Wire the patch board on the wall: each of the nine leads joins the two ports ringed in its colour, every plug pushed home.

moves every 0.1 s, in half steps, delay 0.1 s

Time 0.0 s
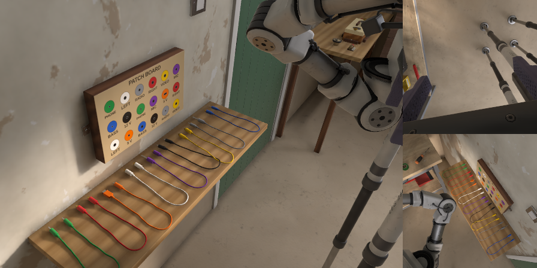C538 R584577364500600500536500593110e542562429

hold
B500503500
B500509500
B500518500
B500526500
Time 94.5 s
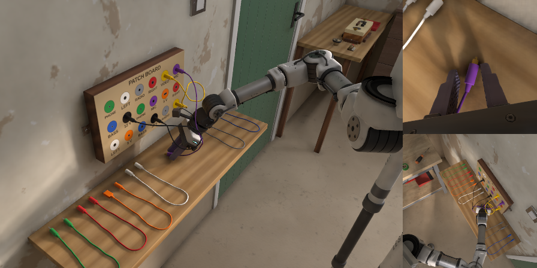C538 R483691468440579487478500598022e601615495

hold
hold
hold
R499496502
R503488503
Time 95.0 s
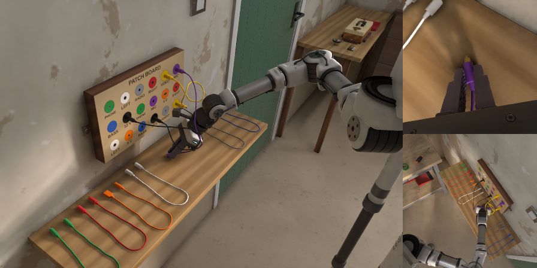C538 R483691468440579487478500598012e601615495

R507478503
R514470504
R516470503
R514478502
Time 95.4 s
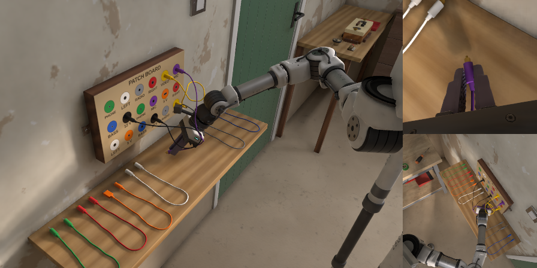C538 R484687469440579487478500598012e603612496

R510488502
hold
hold
hold
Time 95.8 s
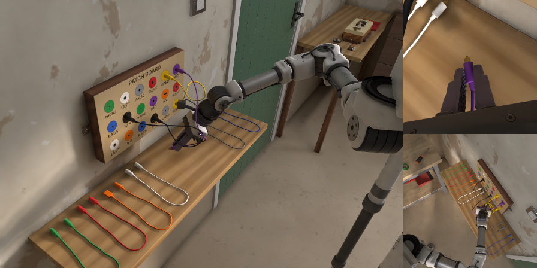C538 R487683469440579487478500598012e606610496

R525496503e529506500
R551490508499502502500e560498499
R571478508497502505500
R583468507
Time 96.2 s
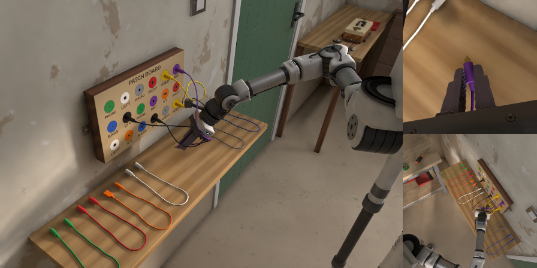C538 R494682470439578487479500598012e612610496

R582456503498502504500
R574442497498504504500e582442476
R560430490499506502500
R544418485500508500500
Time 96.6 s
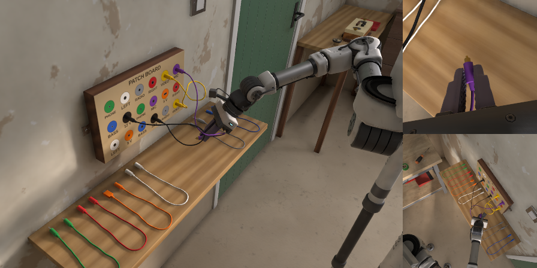C538 R511671471437577488482500598012e632601492

R528412482498510499500
R515408483498512499500
R500408480500514500500
R486410478499518502500e495470491
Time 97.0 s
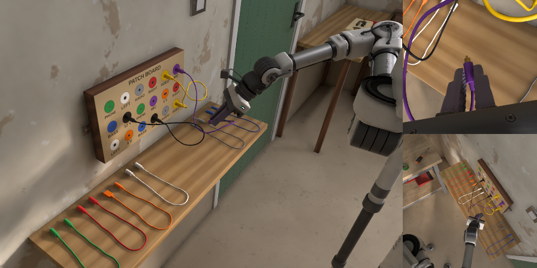C538 R517651467436577494490500600012e641587486

R471416478499524502500e477480503
R459428479501530503500e454488514
R451450482500532504500e436492519
R448474489500534504500e423506524
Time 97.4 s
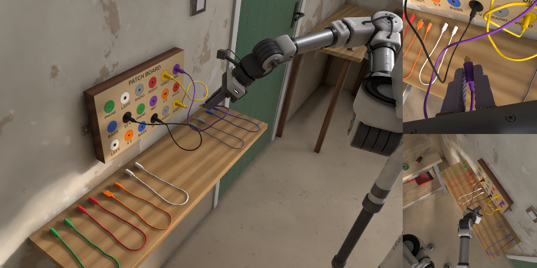C538 R510634462435576506510500600012e636581486

R445492495502536505500e411502521
R444502498502536505500e404508518
R439512503502536505500e396520516
R434522509501536503500e390518509
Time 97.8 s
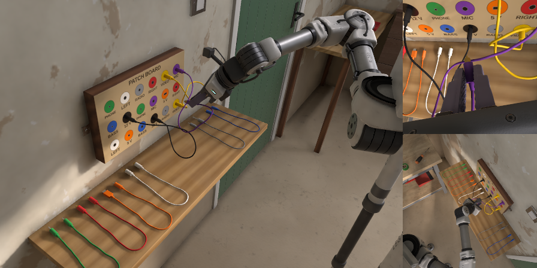C538 R498633461437573524536500593012e617582490

R425526520501532503500
R422528530501526503500
R435524532500516500500
R453516527500508500500
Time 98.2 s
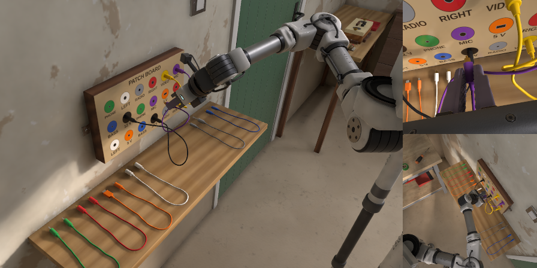C538 R482639466442572538555500583012e594585491

R475506515
R493502506500500500500
hold
hold
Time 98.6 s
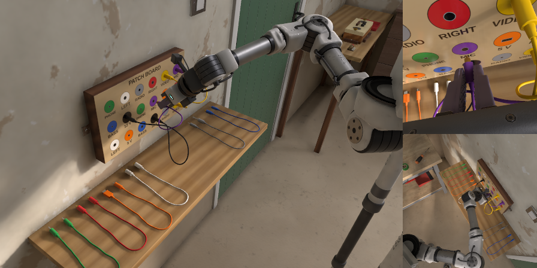C538 R477640469443573539557500582012e588587490

hold
hold
hold
hold
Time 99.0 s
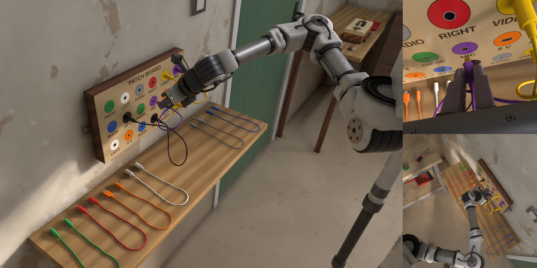C538 R477640469443573539557500582012e588587490

hold
hold
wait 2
R497500501
R494500504
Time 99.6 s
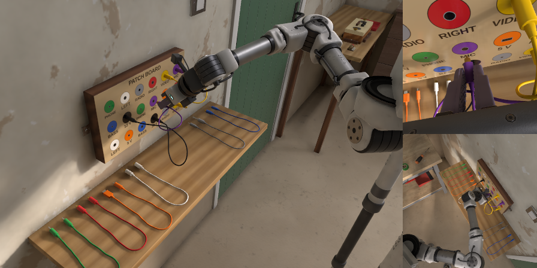C538 R477640469443573539557500582012e588587490

R490500507
R490500507
R490500507
R490500507
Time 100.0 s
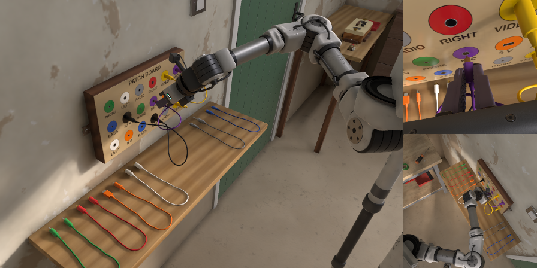C538 R475640470444573539557500582012e587587490

R490500507
R490500508
R489500510
R487500509
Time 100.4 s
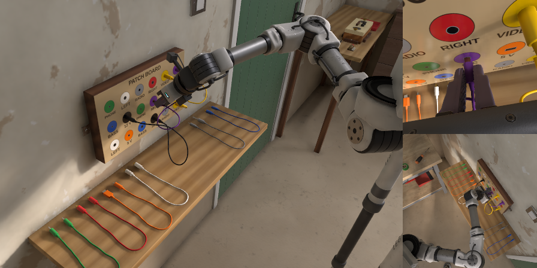C538 R474640471444573539557500582012e586587490

R485500513
R483500514
R479500517
R476500518
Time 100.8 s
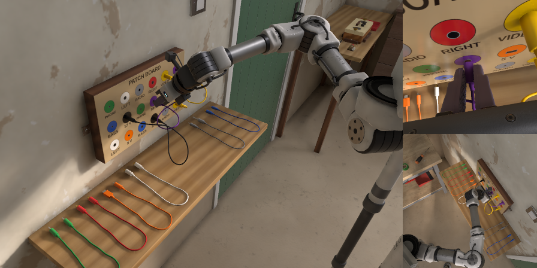C538 R473640471445574538557500582012e586587490

R497502501500500500500
R499500502501500503500
hold
hold
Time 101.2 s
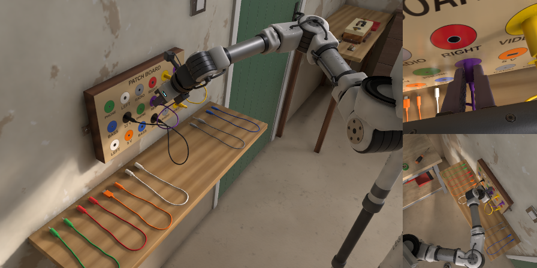C538 R472640472444574538557500582012e586587490

hold
hold
R498500504502502501513
hold
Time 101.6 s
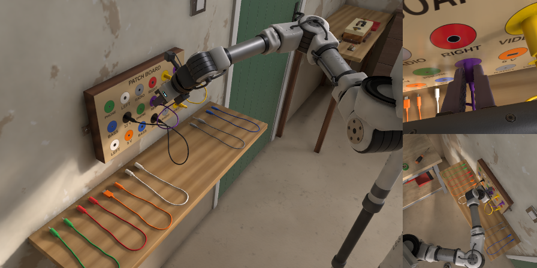C538 R472640472444574538557501582012e586587490

hold
hold
hold
hold
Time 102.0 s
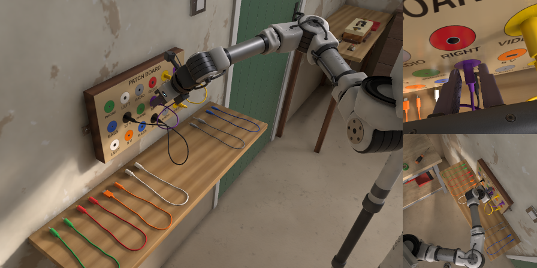C538 R472640472444573539557500582025e585587489

R501498498
R511488481
R524474458
R515468425
R494472398502500501500
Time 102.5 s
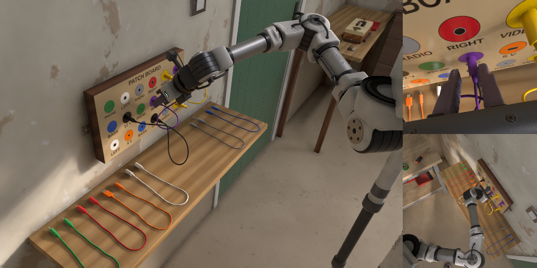C538 R475637468444573539557500582025e586585489

R468484387
R451496387501498503500
R437516398501498503500
R429534410503500503500e393524444
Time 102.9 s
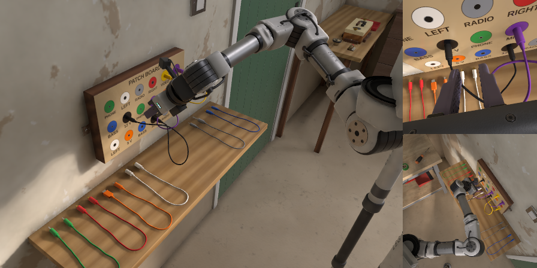C538 R469634444443572539557500582025e570580481

R427560429503500503500e404542450
R430582446501498503500e420554454
R435594455
R437596451502498501500
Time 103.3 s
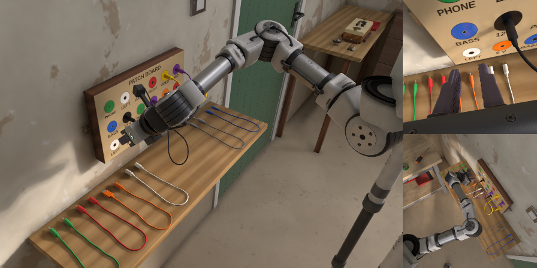C538 R454646428442570541557500582025e549588470

R438594447
R440594444
R439592441
R439588441
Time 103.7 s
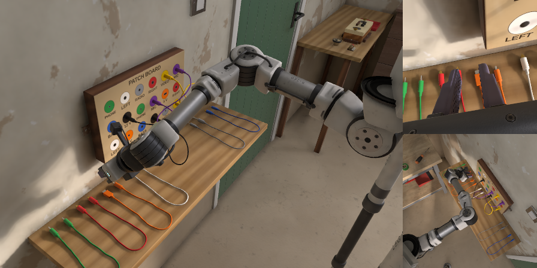C538 R440666416442570541557499582025e534601456

R449576448
R461558460
R477534478
hold
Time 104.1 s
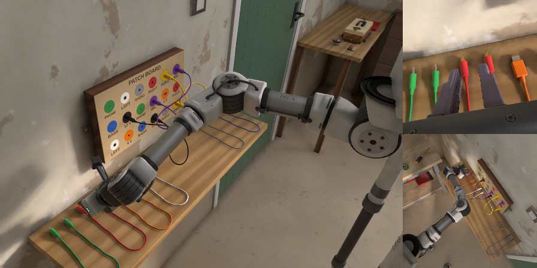C538 R429683405442570541557499582025e525613441

hold
hold
R489516506496500498504
R478532510495502497500
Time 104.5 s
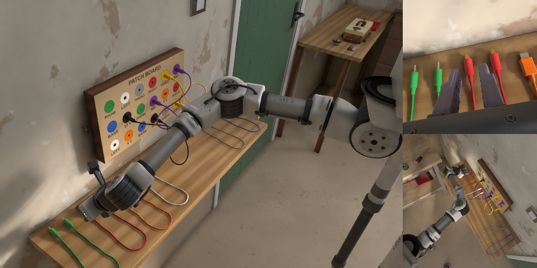C538 R428684404442570541557499582025e524614440

R481536509495502496500
R487526505
R494514504
hold
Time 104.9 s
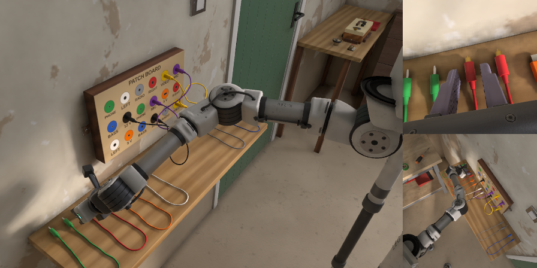C538 R424691406444573539558500582029e523619437

hold
R499502502500500500471
hold
hold
hold
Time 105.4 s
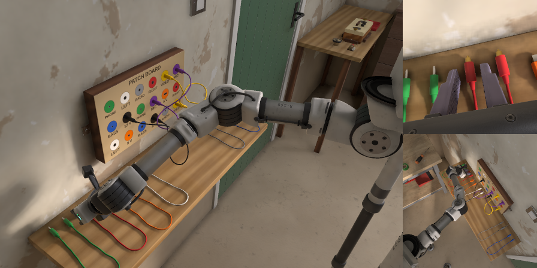C538 R424691406444573539558500582022e523619437

hold
hold
R500498500
R503488497
R507478494
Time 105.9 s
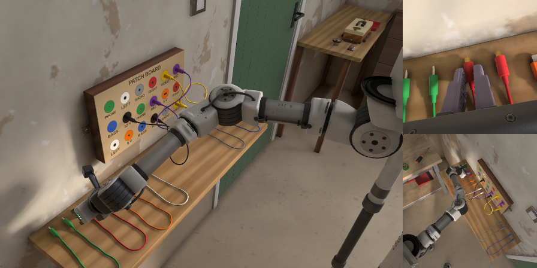C538 R425691406444573539557500582012e523619437

R513470491
R516472490e504490511
R516478490
R510488492
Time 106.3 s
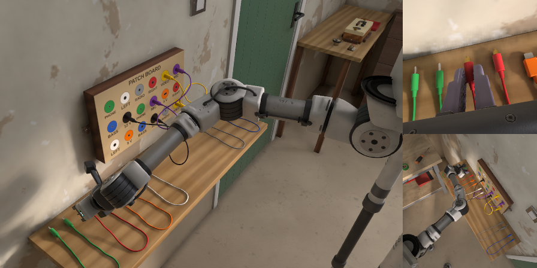C538 R427685404444573539557501582012e524616439

hold
hold
hold
R515478516
R531452532
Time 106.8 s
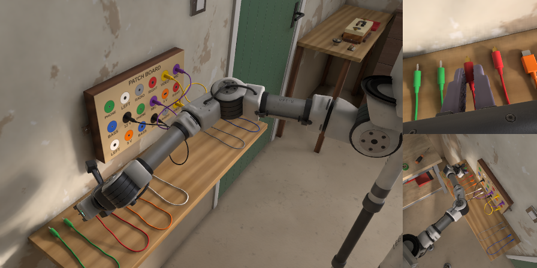C538 R428684403444573539557500582012e524615439

R544430549
R551418556
R556412561
R557410559
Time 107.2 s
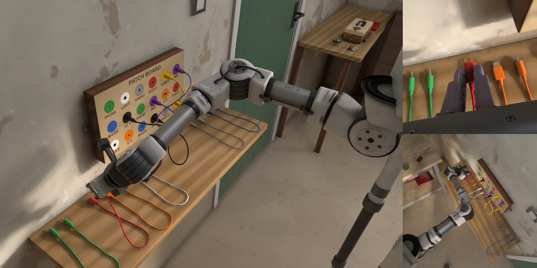C538 R437670412443572539557501582012e531605453

R557410559
R557410559e563448555
R557410559500502500500
R558412560
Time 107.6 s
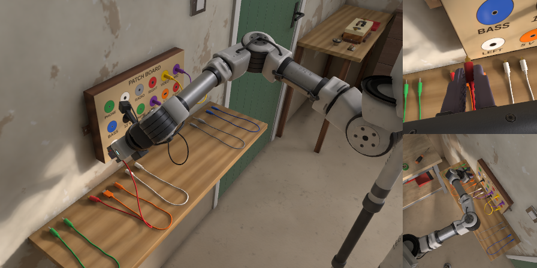C538 R449650425443572539557501582012e544592467

R565420565
R570434572502500501500e589484556
R571448581e595512561
R569458589e603506554
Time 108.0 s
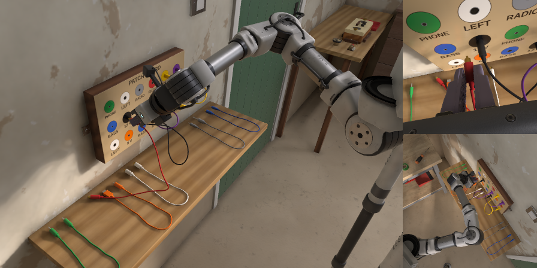C538 R464633439442572540557501582012e562583478

R564464595e607500545
R554468598502500501500e602502536
R527478585
R500488566
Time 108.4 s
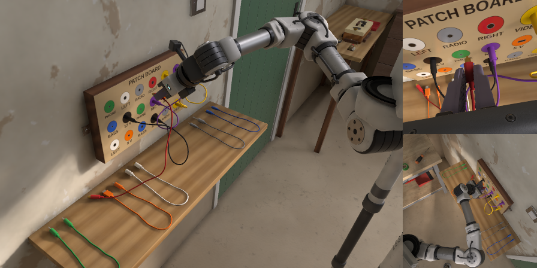C538 R477625460442571540557500582012e585584488

R492496536
hold
R500500500
hold
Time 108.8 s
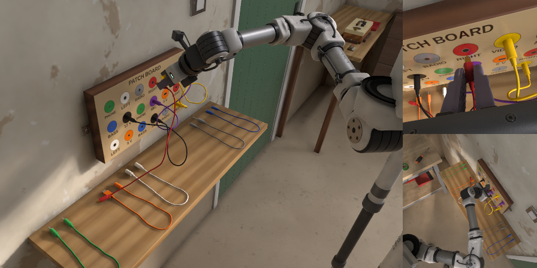C538 R477623469442571540557500582012e590585490

hold
hold
R497502501
R492502503
R489502504
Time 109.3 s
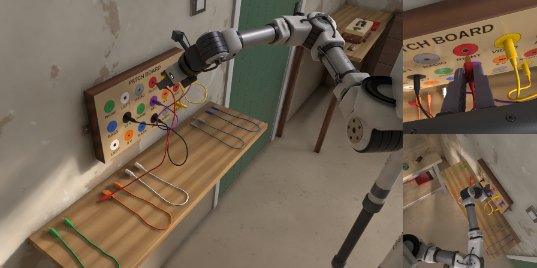C538 R477623469442571540557500582012e590585490

R489500506
R490500507
R490500507
R491500505
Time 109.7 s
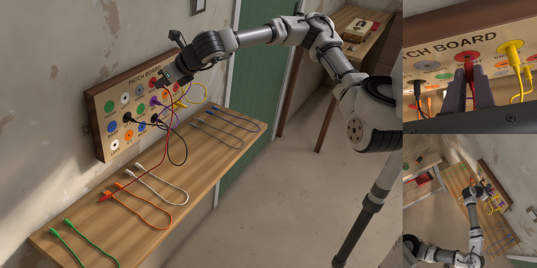C538 R475623470442571540557500582012e588585490

R489500506
R487500509
R487500509
R483502512
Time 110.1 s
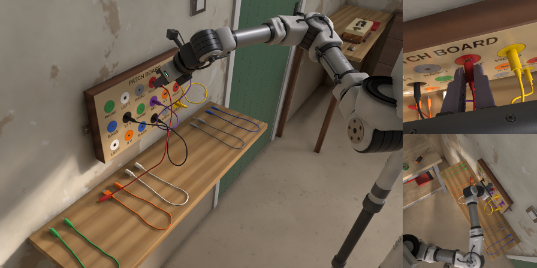C538 R474623471443572540557500582012e587585489

R481502513
R482502511
R478502514
R497504501500500500500
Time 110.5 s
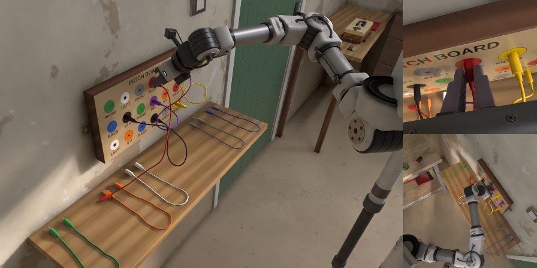C538 R473623471444572540557500582012e586585489

R497502503501500503500
hold
R495502502
hold
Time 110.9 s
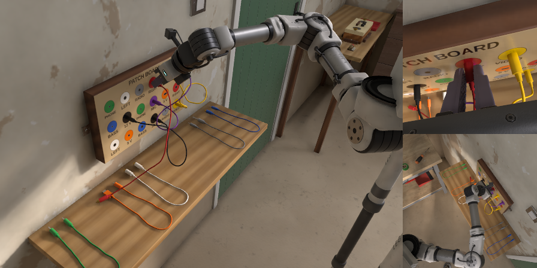C538 R473623471443572540557500582012e586585489

hold
R500502500500500500500
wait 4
R500500500
hold
hold
hold
R500500500500500500517
hold
hold
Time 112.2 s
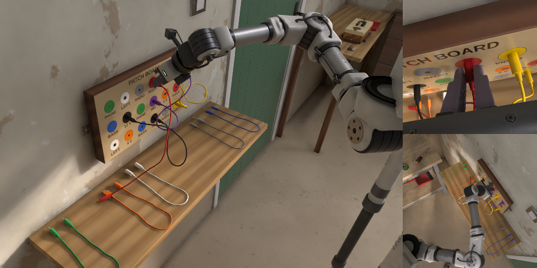C538 R473623471443572540557500582012e587585489

hold
hold
hold
R504496495
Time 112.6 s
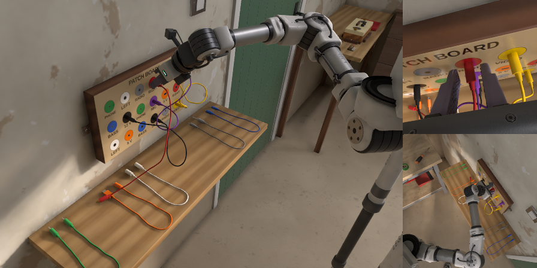C538 R473623471443572540557500582029e587585489

R518484480501500503500
R527478455501496503500
R518490422500486500500
R498512400499476497500
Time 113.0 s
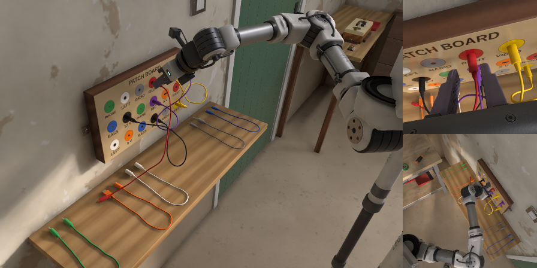C538 R476620467442571540556500583029e588583489

R475536396499472497500
R460552400499472497500
R453558406498472499500e432536486
R450562411498472499500e432542484
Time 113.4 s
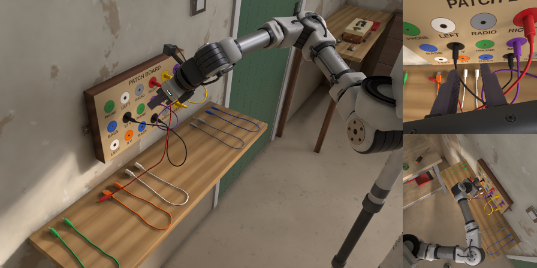C538 R472627445436572528540500592029e579584487

R452568417499474497500e432540480
R453574421499474497500
R455580426498474499500
R457584432500474500500
